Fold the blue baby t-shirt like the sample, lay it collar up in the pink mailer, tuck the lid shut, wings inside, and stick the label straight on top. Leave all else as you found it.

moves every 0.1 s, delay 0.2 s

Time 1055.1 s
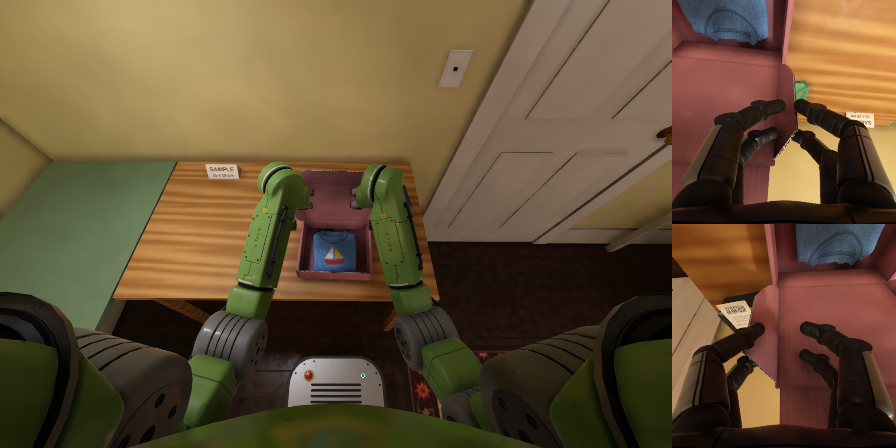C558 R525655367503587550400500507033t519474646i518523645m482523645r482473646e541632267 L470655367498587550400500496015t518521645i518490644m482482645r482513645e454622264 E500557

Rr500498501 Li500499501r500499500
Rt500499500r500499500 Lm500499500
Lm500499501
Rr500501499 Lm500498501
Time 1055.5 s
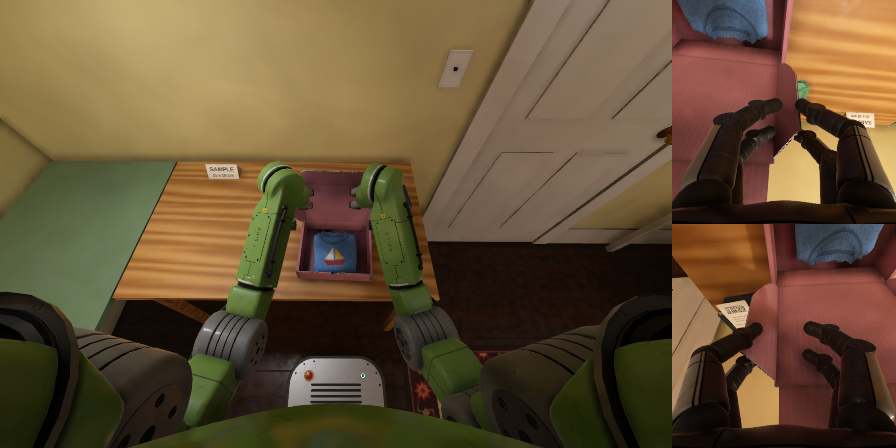C558 R525655367503587550400500507046t519469647i518530646m482531646r482468647e541632267 L470655367498587550400500496014t518519646i518490645m482482645r482512646e454622264 E500557

Lt500501501i500499501r500500501
Rt500495500i500506500m500506500r500495500 Lt500502501i500497501m500498500r500502501
Rt500493500i500508500m500507500r500493500 Lt500508501i500488502m500492501r500511502
Lt500514501i500478501m500485501r500521501
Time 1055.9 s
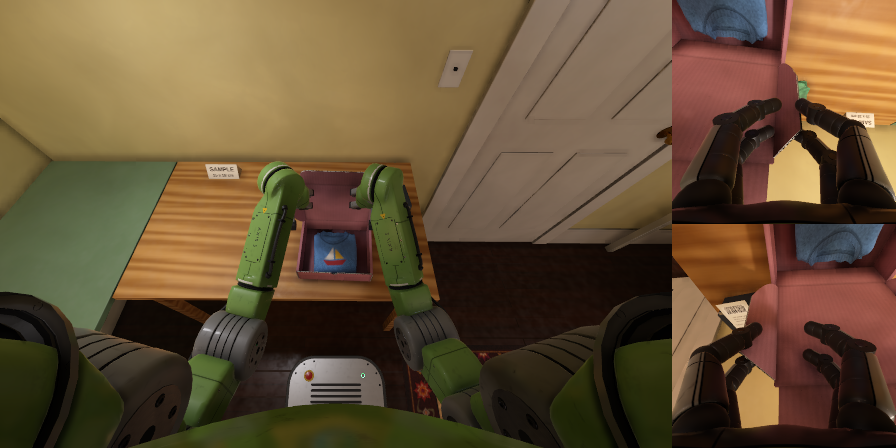C558 R525655367503587550400500507046t519469646i518530646m482531646r482468646e541632267 L470655367498587550400500496015t518520646i518489646m482481646r482513646e454622264 E500557

Rr500497500 Lt500516500i500476500m500483500r500523500
hold
hold
hold
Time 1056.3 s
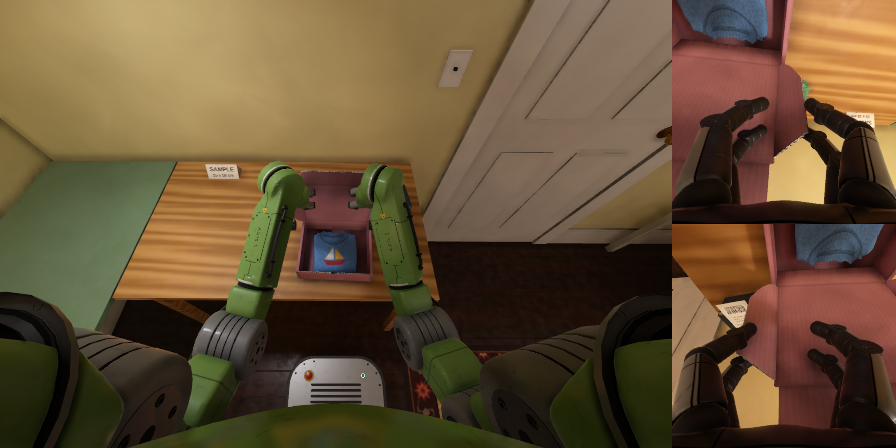C558 R525655367503587550400500507060t519462646i518538646m482537646r482462646e541632267 L470655367498587550400500496055t518536647i518466647m482465647r482535647e454622264 E500557

Lm500499500
hold
R500499499499501500500 L502499499499499500500
R500499499499502500500 L503499499
R499499499499502500500 L503499499499499500500
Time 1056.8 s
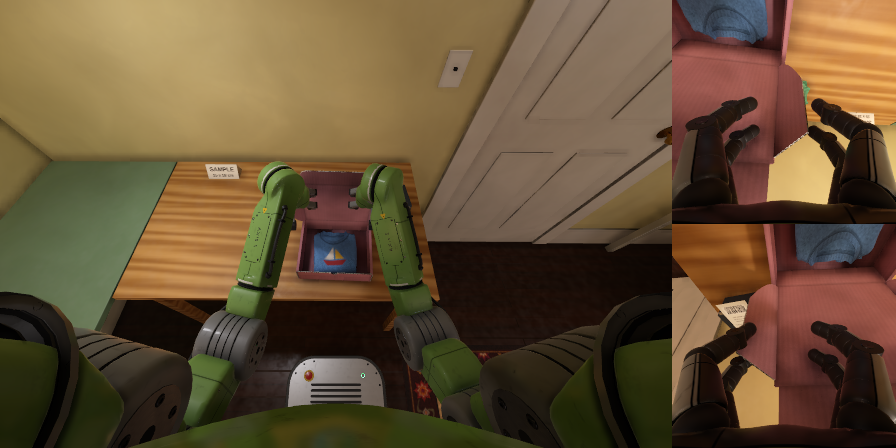C558 R525655367503587550400500507060t519462646i518538646m482537646r482462646e541632268 L470655367498587549400500496060t518538647i518462647m482462646r482538647e454621264 E500557

R499499499498502500500 L503499499498498500500
R499499499 L504499499
R499499498499501500500 L504499499499499500500
R499499498498502500500 L503499498498498499500
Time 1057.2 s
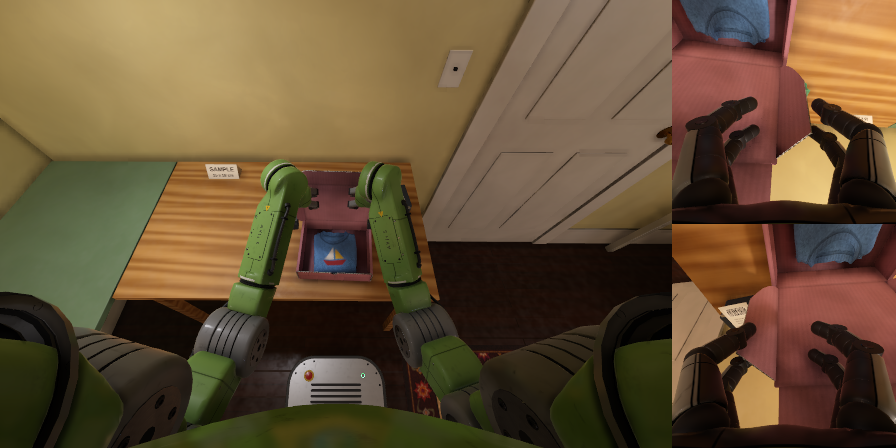C558 R525655367505588547400500510060t519462646i518538646m482537646r482462646e540631269 L472655367496588547400500493060t518538647i518462647m482462646r482538647e455621266 E500557

R498499499 L503499498
R498499499498501501500 L502499499499499500500
R499499498498502501500 L502499499498498500500
R499499498 L503499499498498500500
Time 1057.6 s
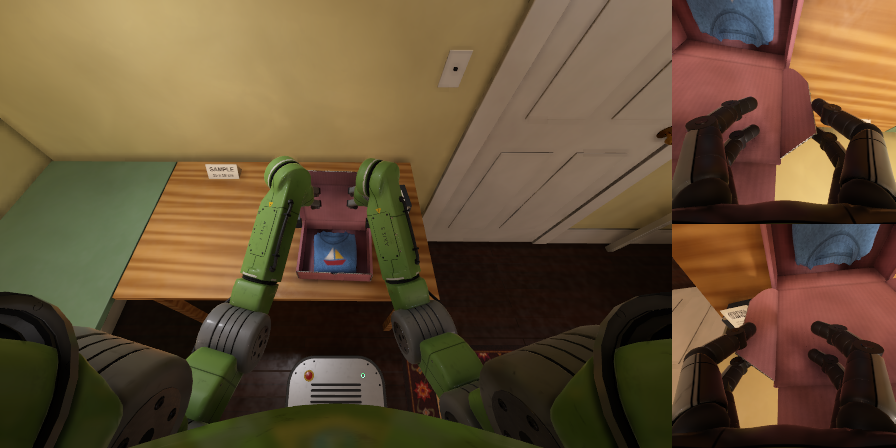C558 R524655367505589545401500512060t519462646i518538646m482537646r482461646e540630271 L473655367496589545400500491060t518538647i518462647m482462646r482538647e456620267 E500557

R498499498499501500500r500501500 L503499498499498500500
R498499499498502500500 L502499498499499500500
R498499499498503500500m500501500 L502499498498498500500
R498499498497504500500r500502500 L503499498496496499500
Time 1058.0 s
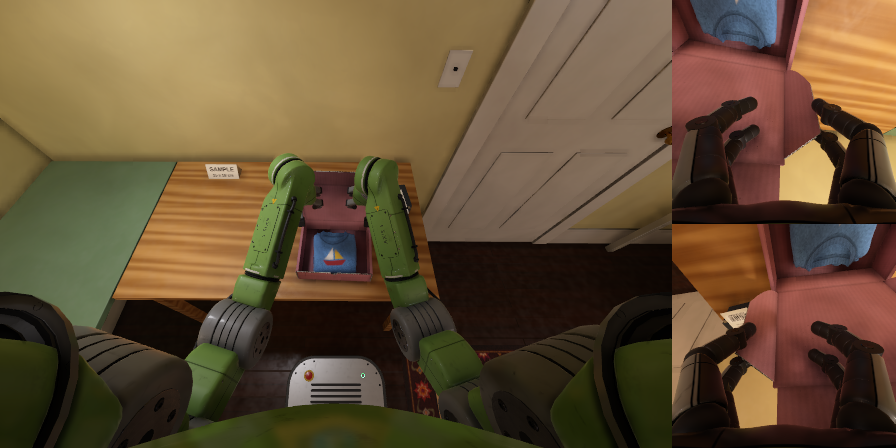C558 R524654366506590543401500514060t519462646i518538646m482537646r482461647e539629272 L474655367495590543401500488060t518538647i518462647m482462646r482539647e456619268 E500557

R498499498495505501500m500502501 L503498498495495499500
R498499499494506501500 L503498499495494499500r500499499
R498499499494507501500 L503499499495493499500
R497499498495507501500r500502500 L503499498494493499500
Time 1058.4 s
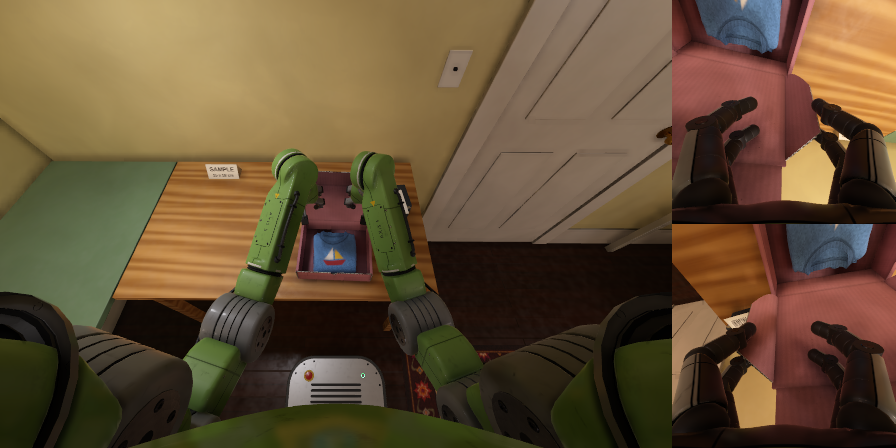C558 R523654366508593537402500521060t519462646i518538646m482537646r482461647e538627275 L475654366493593537402500482060t518538647i518462647m482462646r482539647e458616272 E500557

R497499498496505501500 L502498497495495499500r500498500
R499499498498503501500
R500499498
hold
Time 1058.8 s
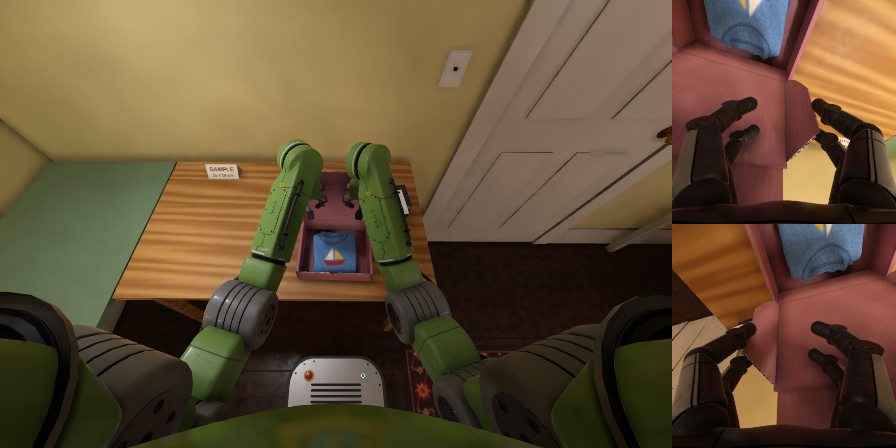C558 R522654365509595530404500529060t519462646i518538646m482538647r482462647e537625278 L476654365492595530403500474060t518538647i518462647m482462646r482538646e459613275 E500557

Rr500502500
R499499499499501500500 L500499499499499500500
R498499499498501501500 L502499499498498499500
R497498500497501501500 L503499499497498499500
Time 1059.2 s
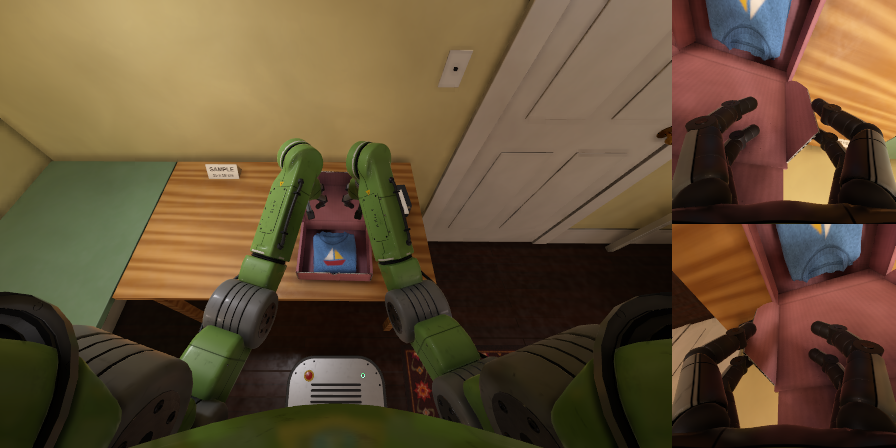C558 R522654365509595530404500529060t519462646i518538646m482538647r482462647e537624278 L476654365492595529403500474060t518538647i518462647m482462646r482538646e459613276 E500557

R497498500496502501500 L503499499497499499500
R496499499m500502500r500503500 L503499499498499499500
R496499498 L504499499r500497500
R496499498 L504499498
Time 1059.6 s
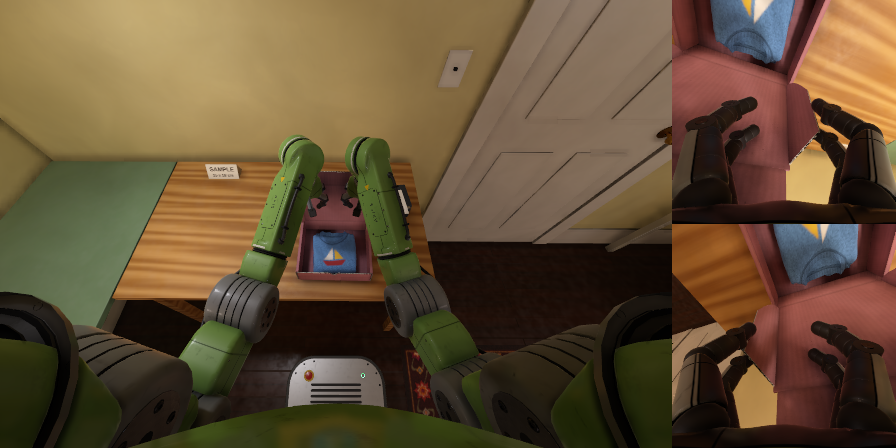C558 R521654365508596525405500531060t519462646i518538646m482537647r482461647e536622281 L477654365492596525404500472060t518538647i518462647m482462646r482539647e460611278 E500557

R496499498r500503499 L504499498
R496500499r500504499 L504500499499501500500r500496500
R496500499m500500499 L504500499
L503499499r500495500
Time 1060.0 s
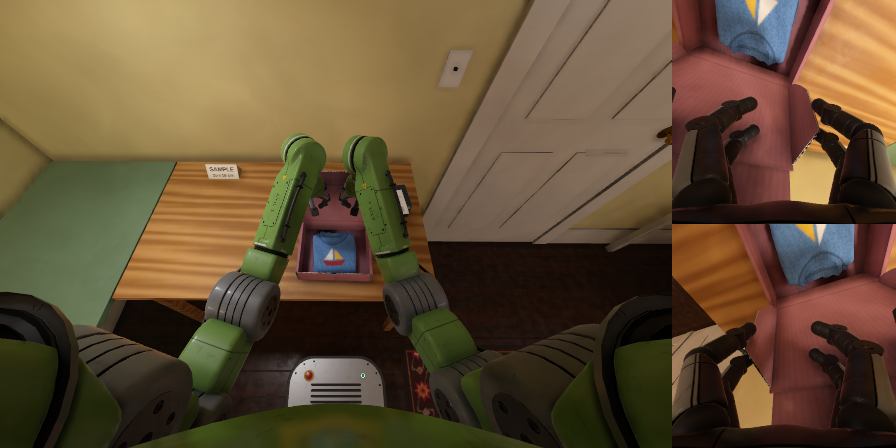C558 R519654365508596525405500531060t519462646i518538646m482539647r482460647e536622281 L478654365492597524404500472060t518538647i518462647m482462646r482540647e460611278 E500557

Rr500506499
R499499499m500499500 Lr500494500
Rr500507499
Lr500494499
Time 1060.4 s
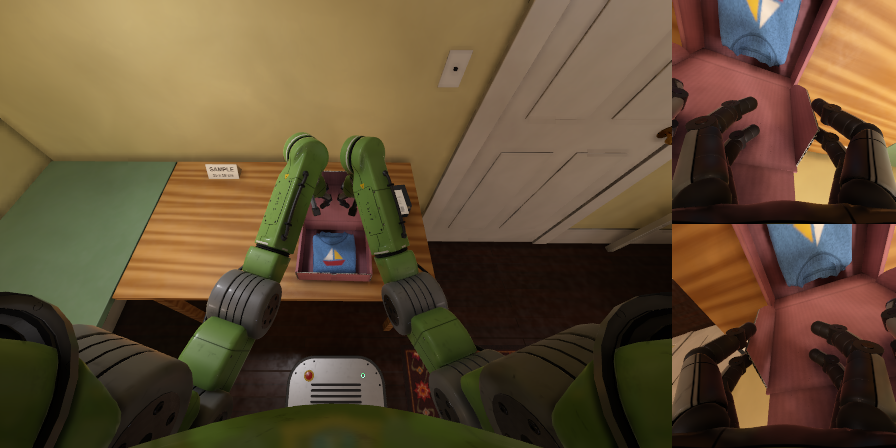C558 R519654365508596525405500531060t519462646i518538646m482539646r482460646e535622281 L479654365492597524404499472060t518538647i518462647m482462646r482540647e460611278 E500557

Lr500494499
Rr500507500 Lr500494499
hold
hold
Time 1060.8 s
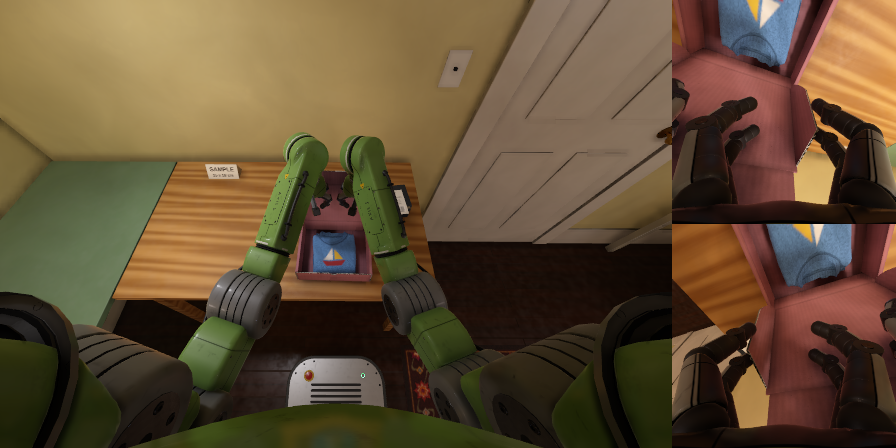C558 R518654365508596525405500531060t519462646i518538646m482538646r482461646e535622281 L479654365492597524404499472060t518538647i518462647m482462646r482538647e460611278 E500557

hold
Rr500507499
Rt500502500i500498500m500498500r500504499 Lt500498500i500502500m500502500r500497500
Rt500505500i500495500m500495500r500501500 Lt500495500i500505500m500505500r500499500
Lt500495500r500499500
Rt500505500i500495500m500495500r500501500 Lt500495500i500505500m500505500r500499500
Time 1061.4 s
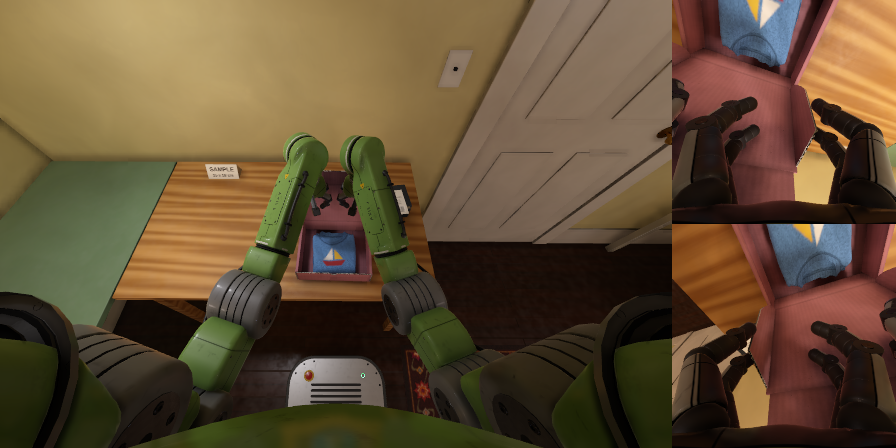C558 R518654365508596525405500531059t519463646i518537646m482537646r482461646e535622281 L479654365493597524404500472058t518537647i518463647m482463646r482538647e460611278 E500557

Rt500505500i500496500m500495500r500501500 Lt500495500i500505500m500505500r500499500
Rt500505500i500496500r500501500 Lt500495500i500505500m500505500r500499500
Rt500505500i500496500m500495500r500501500 Lt500495500i500505500m500505500r500499500
Rt500505500i500496500m500495500r500501500 Lt500495500i500505500m500505500r500499500
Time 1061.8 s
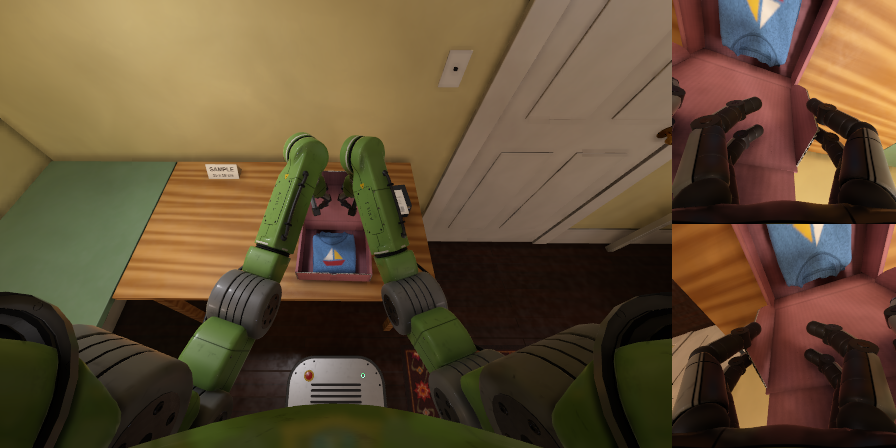C558 R518654365508596525405500531047t519469646i518532646m482531646r482459647e535622281 L479654365493597524404500472046t518531647i518469647m482469647r482541647e461611278 E500557

Rt500505500i500496500r500501500 Lt500495500i500505500m500505500r500499500
Rt500505500i500496500m500496500r500501500 Lt500495500i500505500m500505500r500499500
Rt500504500i500496500m500496500r500501500 Lt500495500i500505500m500505500r500499500
Rt500504500i500496500m500496500r500501500 Lt500495500i500505500m500505500r500499500
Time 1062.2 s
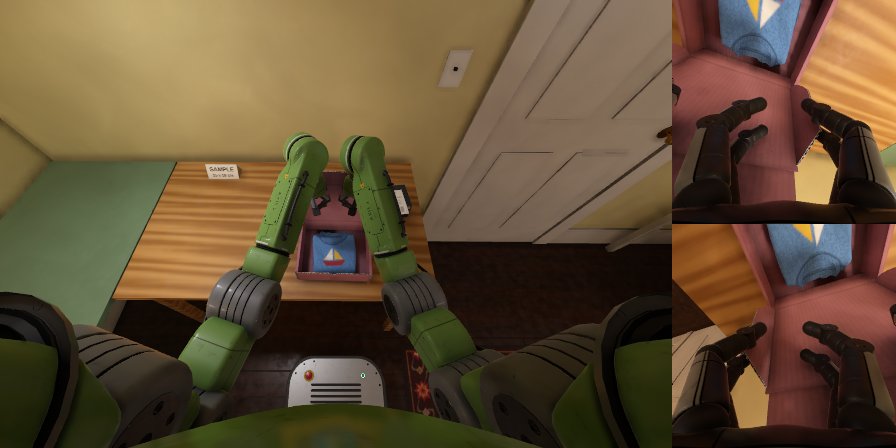C558 R518654365508596525405500531036t519475646i518528646m482526646r482456647e535622281 L479654365493597524404500472034t518524647i518474647m482474646r482543647e461611278 E500557

Rt500504500i500496500m500496500r500500499 Lt500495500i500505500m500505500r500499500
Rt500504500i500496500m500496500r500500499 Lt500495500i500505500m500505500r500499500
Rt500504500i500496500m500496500r500501500 Lt500495500i500505500m500505500r500500499
Rt500504500i500496500m500496500r500501500 Lt500495500i500505500m500505500r500500499
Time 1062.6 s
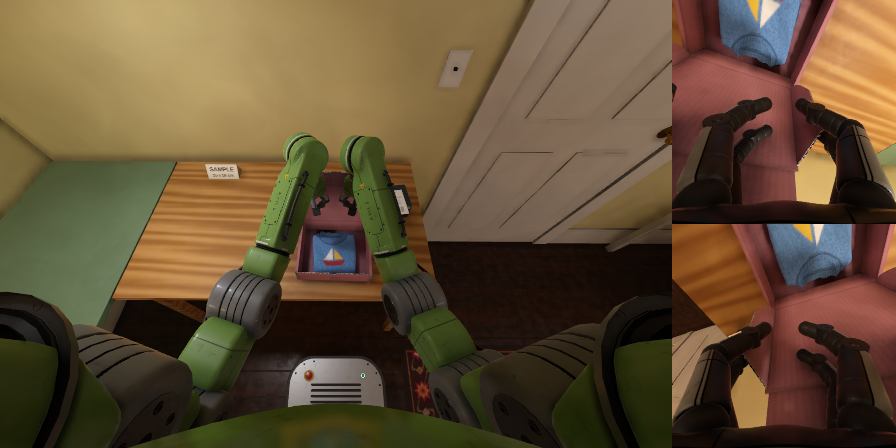C558 R518654365508596525405500531027t519480646i518523646m482522646r482454646e535622281 L479654365493597524404500472022t518518647i518480647m482480646r482544647e461611278 E500557

Rt500504500i500496500m500496500 Lt500495500i500505500m500505500r500499500
Rt500504500i500496500m500496500r500501500 Lt500495500i500505500m500505500r500499500
Rt500504500i500496500m500496500 Lt500495500i500505500m500505500
Rt500504500i500496500m500496500 Lt500495500i500505500m500505500r500499500
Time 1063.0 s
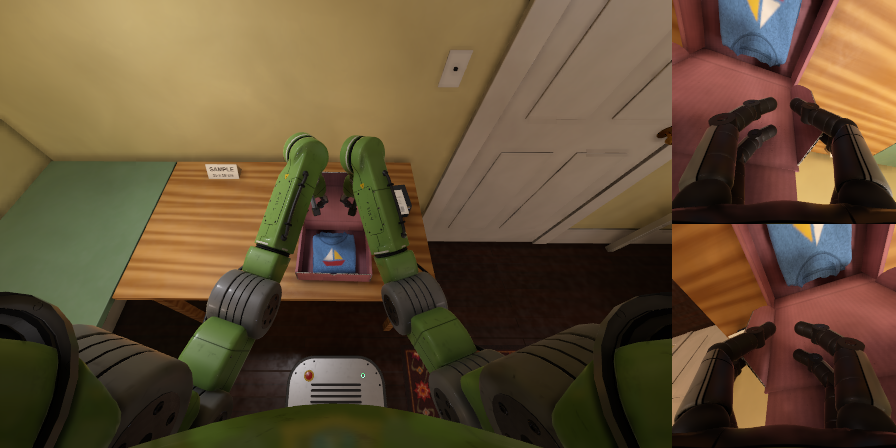C558 R518654365508596525405500531017t519485646i518519646m482517646r482453646e535622281 L479654365493597524404500472010t518512647i518486647m482485647r482547646e460611278 E500557

Rt500504500i500496500m500496500r500501500 Lt500495500i500505500m500505500
Rt500504500i500496500m500496500 Lt500496500i500505500m500505500
Rt500504500i500496500m500496500 Li500505500m500505500r500499500
Rt500504500i500496500m500496500 Lt500497498i500505498m500504498r500494500
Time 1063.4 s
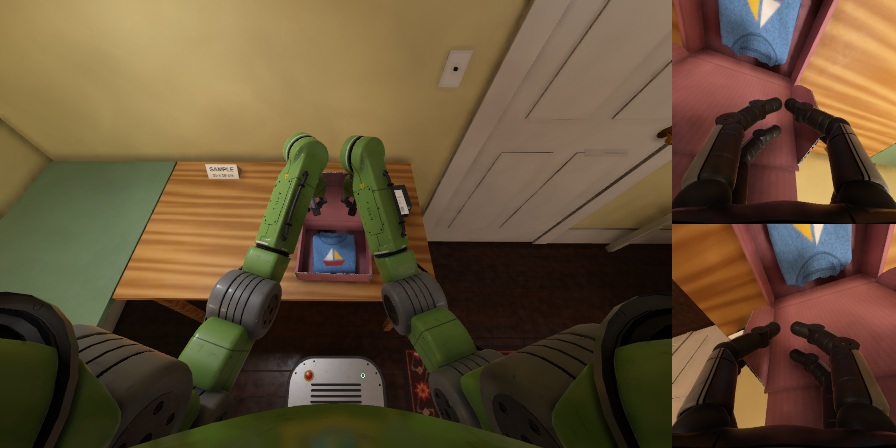C558 R518654365508596525405500531008t519490646i518514646m482513646r482452646e535622281 L479654365493597524404500472000t518506647i518491647m482491647r482548646e460611278 E500557

Rt500504500i500496500m500496500r500501500 Lt500489494i500516491m500514492r500480499
Ri500496500m500496500 Lt500492496i500511494m500508495r500486500
Ri500496500m500495500 Lt500496499i500505498m500500501r500495500
Ri500495500r500502500 Lt500497499i500504498m500495503
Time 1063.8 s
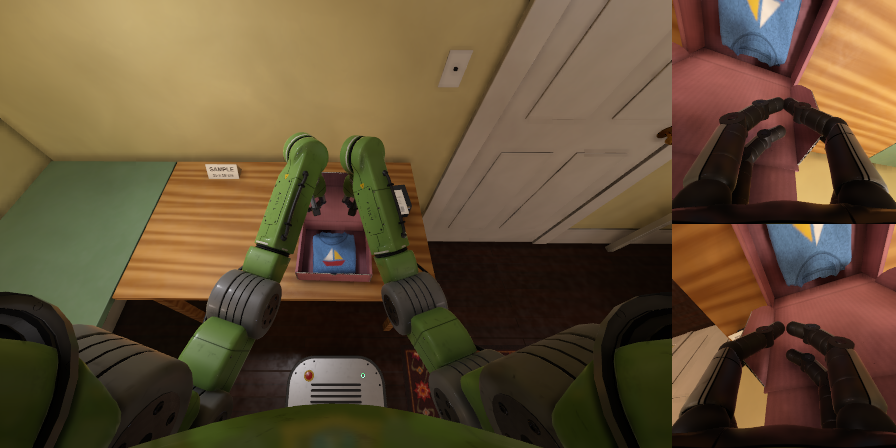C558 R519654365508596525405500531000t519495646i518510646m482508646r482450646e535622281 L479654365493597524404500472000t518505646i518494646m482500643r482541646e461611278 E500557

Ri500497500m500499500r500502501 Li500505498m500496503r500501500
Rt500504498i500495498m500496498r500507501 Lt500496498r500498500
Rm500497498
Rt500505498i500495497m500497498r500508500
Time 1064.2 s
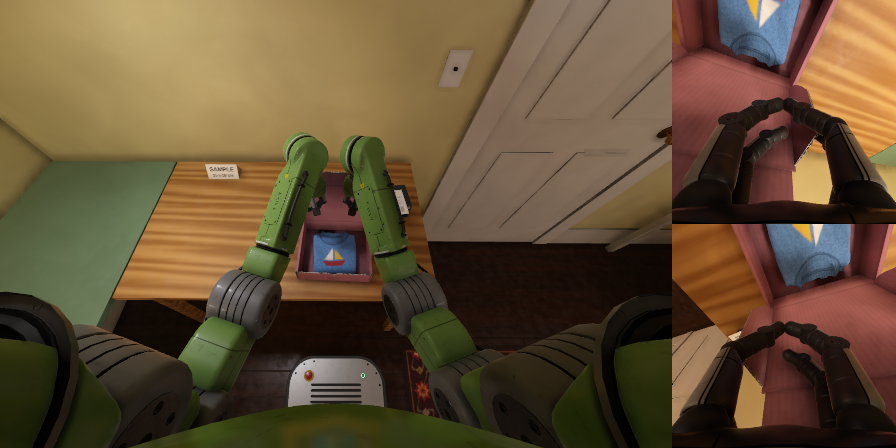C558 R518654365508596525405500531000t519495647i518508647m482504646r482449646e535622281 L479654365493597524404500472000t518505647i518493647m482498645r482542647e460611278 E500557

Li500505498
hold
Lt500497499
hold
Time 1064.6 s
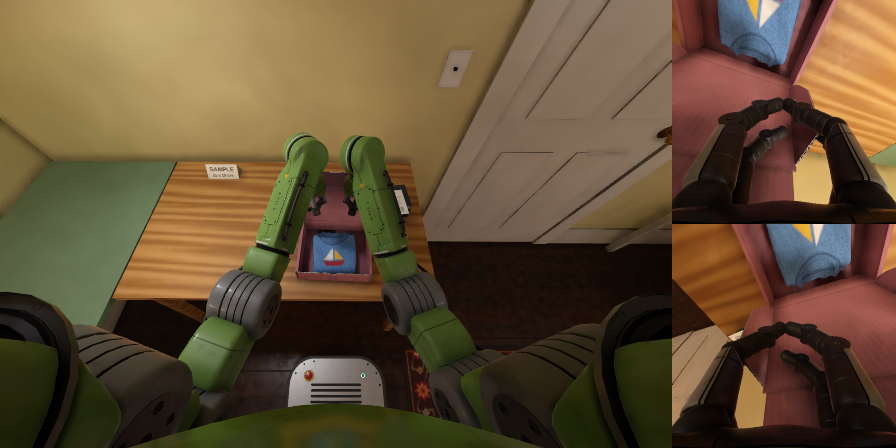C558 R519654365508596525405500531000t519496646i518508647m482502644r482452646e535622281 L479654365493597524404500472000t518505646i518493647m482498645r482542647e460611278 E500557

Rt500503498i500495498
Lt500497498
Li500504498
Rt500503499i500496498
hold
hold
Lt500498499
hold
Rt500502498
hold
Rt500502499
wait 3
R500499499500499500500
R501499498500498500500 L499500498501501500500
R502500497500498500500 L498499497501502500500
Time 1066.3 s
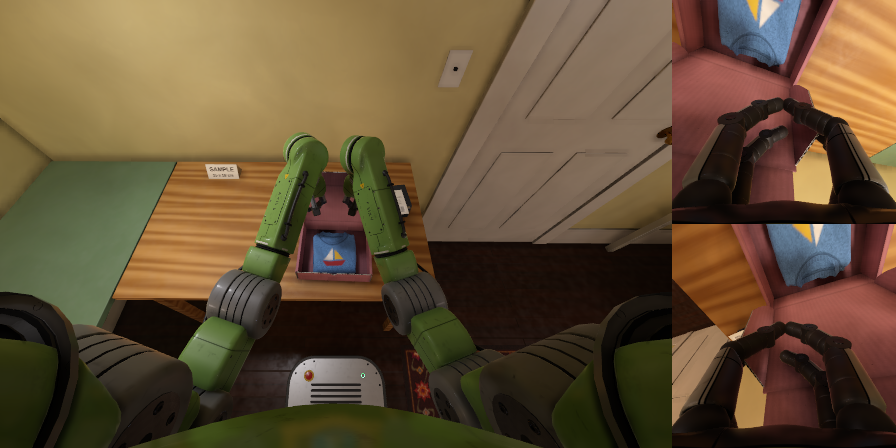C558 R519654365508596525405500531000t519495646i518508646m482502644r482452646e535622281 L479654365493597524404500472000t518505646i518492646m482498645r482542647e460611278 E500557

R502499497500498500500 L498499497500503500500
R502499497500497500500 L498500497500503500500
R502499497500497500500 L497500497500503500500
R503499497500497500500 L497499497500503500500
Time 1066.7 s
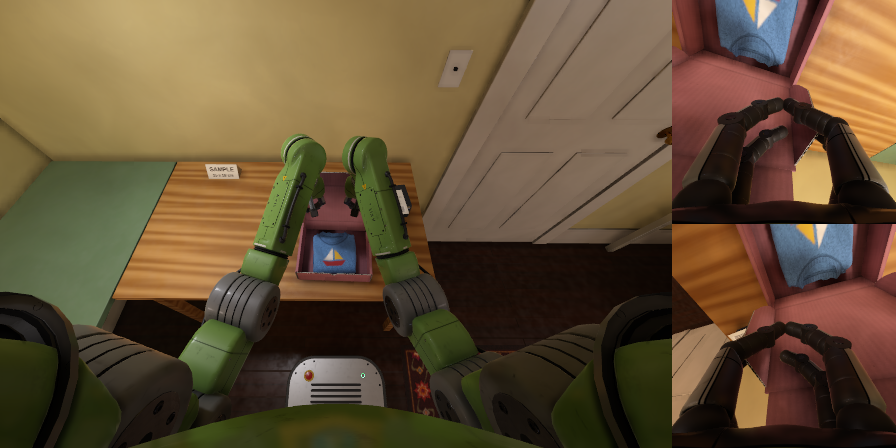C558 R519654364507597525404500527000t519495646i518508646m482502644r482454646e536623280 L478654364494597525403500476000t518505646i518492646m482498645r482541647e460611277 E500557

R503500497500497500500 L497499498500503500500
R503500498500497500500 L497499497500502500500
R503499498500497500500i500497499 L497500497500502500500
R503499497500498500500 L498500498500503500500
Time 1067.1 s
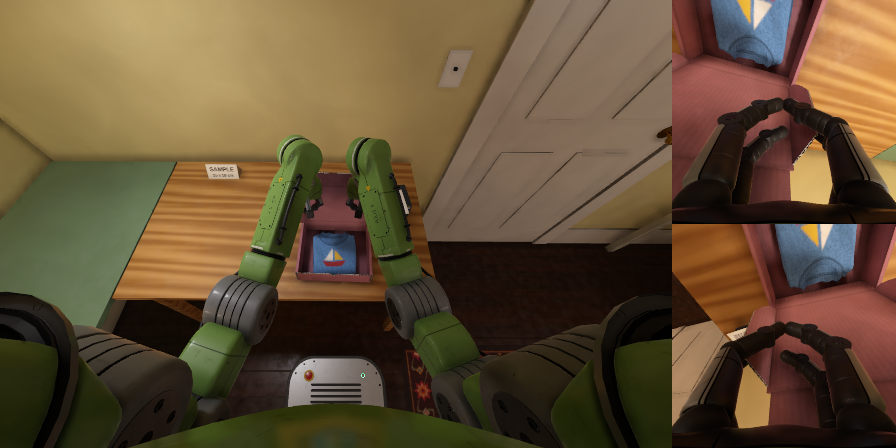C558 R521654364506597525403500523000t519495646i518508646m482502644r482455646e537623279 L477654364495597525402500480000t518505646i518492646m482498645r482541647e459612276 E500557

R503499497500498500500 L498499498500503500500
R503499498500497500500 L497499497500503500500
R503499498500497500500 L497499498500503500500
R503500498500497500500 L497499498500503500500
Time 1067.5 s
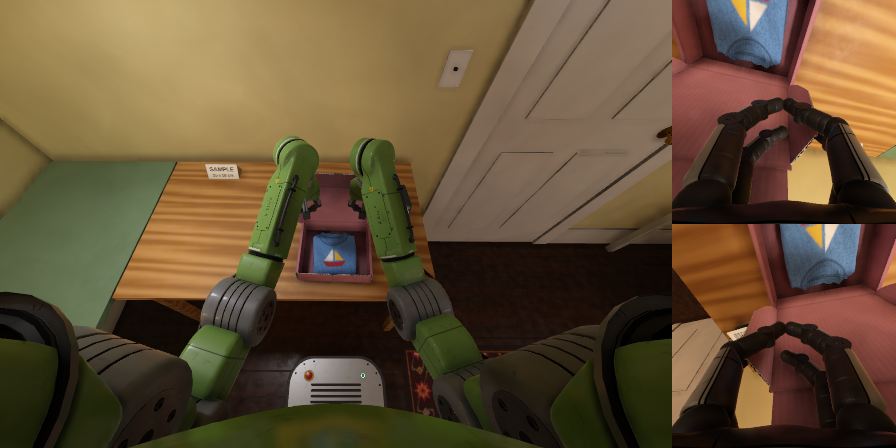C558 R522654363505597526402500518000t519495646i518508646m482502644r482456646e538623278 L476654363496597525401500485000t518505646i518492646m482498645r482540647e458612275 E500557

R503500498500497500500 L497499498500502500500
R503499498500497500500 L497500497500502500500i500503499
R503499498500498500500 L497499498500503500500
R503499498500498500500 L497499498500503500500
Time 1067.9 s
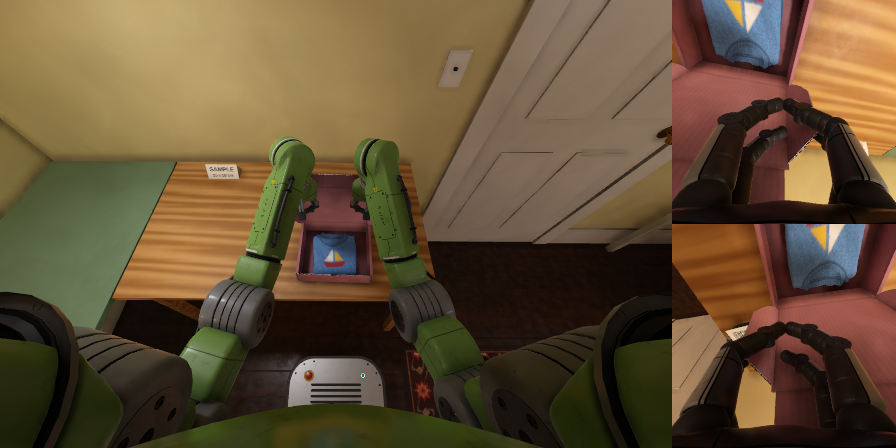C558 R523654363503597526401500514000t519495646i518508646m482502644r482457646e539624278 L475654363497597525401500488000t518505646i518492646m482498645r482539647e457613275 E500557

R503500498500498500500 L497499498500502500500t500498499
R503500498500498500500t500499500i500498500m500502502r500505500 L497499498500502500500
R503499498500497500500 L497499498500503500500
R503499498500497500500i500497500m500502502r500505500 L497500498
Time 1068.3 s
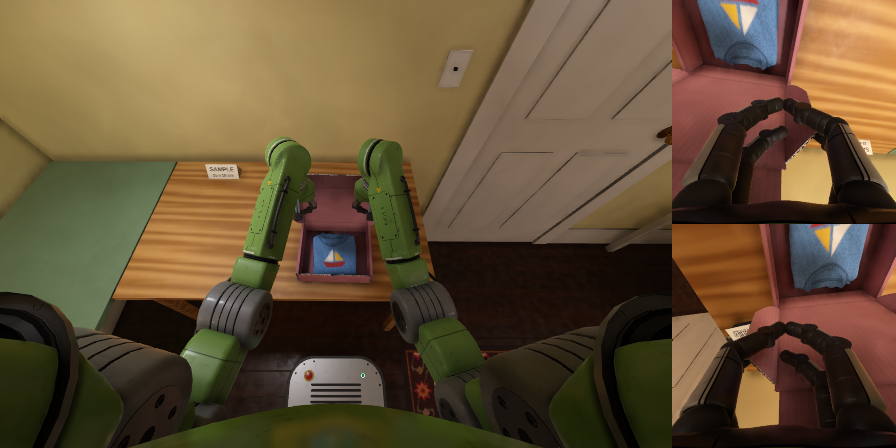C558 R524654362503597526401500511000t519495646i518509646m482502645r482458646e539624277 L473654363498597525400500492000t518505646i518492646m482498645r482539647e457613274 E500557

R504499498500498500500r500505500 L496500498500502500500
R504499498500498500500r500505500 L497499498500502500500
Rr500505500 L498499499t500502500i500500501m500498501r500496500
Rr500505500 L500499499501501500500r500495500
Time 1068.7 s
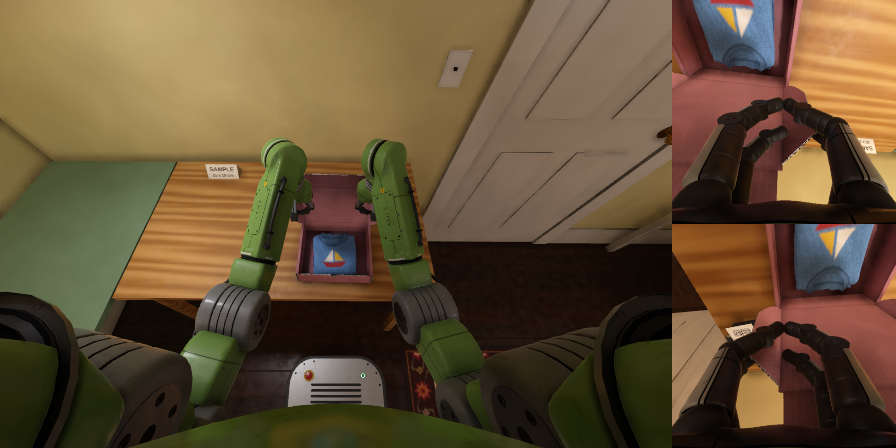C558 R526654362502597526400500507000t519494646i518507647m482504647r482464646e540624277 L472654362499597525400500495000t518505646i518492646m482498645r482539647e456613274 E500557

Rt499500500i500499500r500501500 Li500501500r500495500
Rt500509496i500486493m500486493r500515497 Lt500503500i500500499r500499500
Rt500520489i500471482m500472482r500530490 Lt500492496i500514492m500513494r500485497
Rt500523485i500466476m500468477r500536486 Lt500481489i500528482m500526483r500469490
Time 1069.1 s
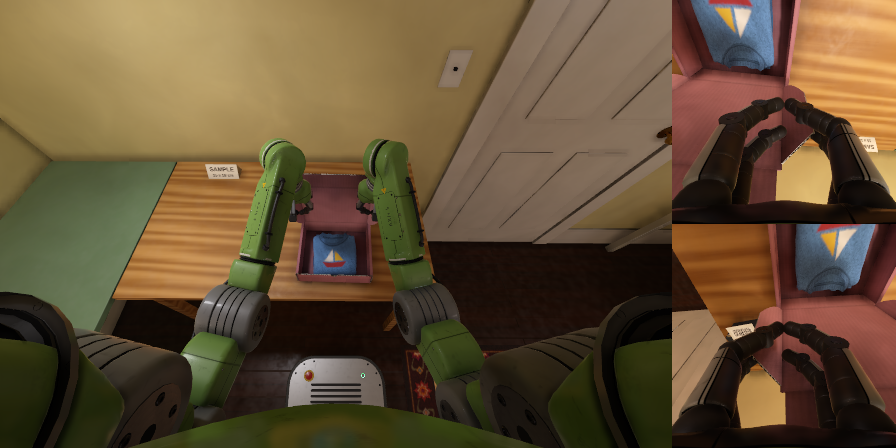C558 R526654362501597525400500507000t518494646i518507647m482502646r482467646e540624277 L472654362499597526400500496000t518508646i518492647m482496646r482536647e456614273 E500557

Rt500516490i500476485m500486490r500518494 Lt500474483i500536473m500534473r500458483
Rt500508495i500486492m500496498r500506499 Lt500480488i500528481m500519486r500475491
Rt500500499i500496498m500505503r500495502 L499499499t500488493i500519489m500511494r500487497
Rt500499499i500499499m500506503r500493502 Lt500495497i500509495m500502499r500498500
